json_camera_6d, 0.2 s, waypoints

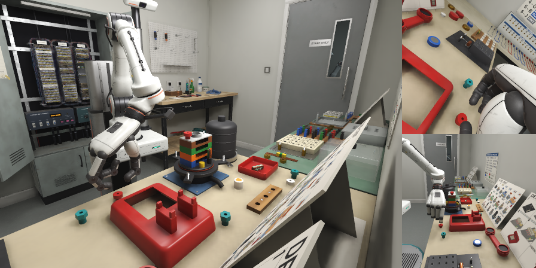R -238 146 595, -3 96 28, -64 19 -75, 21, tips 24 37 155, 24 96 157, 9 62 105, -14 57 94, -30 55 84. Base. Camera 361, 1 -96 -29
{"arm": {"position": [-0.238, 0.146, 0.595], "rotation": [0.772, 0.199, -0.604, -0.635, 0.194, -0.748], "gripper": 0.021, "thumb": [0.024, 0.037, 0.155], "index": [0.024, 0.096, 0.157], "middle": [0.009, 0.062, 0.105], "ring": [-0.014, 0.057, 0.094], "little": [-0.030, 0.055, 0.084]}, "base": [0.000, 0.000, 0.000]}

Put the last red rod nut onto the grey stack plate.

{"arm": {"position": [-0.242, 0.155, 0.595], "rotation": [0.782, 0.193, -0.593, -0.622, 0.187, -0.760], "gripper": 0.021, "thumb": [0.024, 0.037, 0.155], "index": [0.024, 0.096, 0.157], "middle": [0.009, 0.062, 0.105], "ring": [-0.014, 0.057, 0.094], "little": [-0.030, 0.055, 0.084]}, "base": [0.000, 0.000, 0.000]}
